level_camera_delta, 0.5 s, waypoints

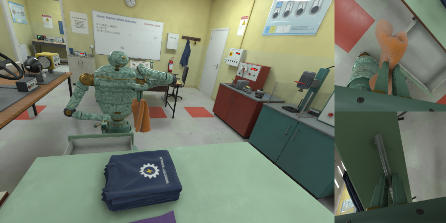R -436 774 1036, 23 39 -89, -10 92 37, 10. L -153 399 1019, 3 99 -13, -70 -7 -71, 8. Base. Camera 1459, 5 41 91, 99 -13 0

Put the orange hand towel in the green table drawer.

R495500525501500499497 L500500500500499500496 B500500500
